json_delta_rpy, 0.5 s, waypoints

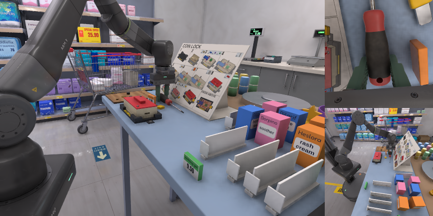R 498 402 14, 0 0 -100, -93 -36 0, 31. Base. Camera 370 -440 266, 14 93 -33, 99 -14 3

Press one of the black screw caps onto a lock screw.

{"arm": {"position": {"x": 0.0, "y": -0.3, "z": 1.7}, "rotation": {"roll": 0.3, "pitch": 0.1, "yaw": 0.0}, "grip": 0.39}, "base": {"forward": 0.1, "left": 0.0, "turn_left": 0.0}}
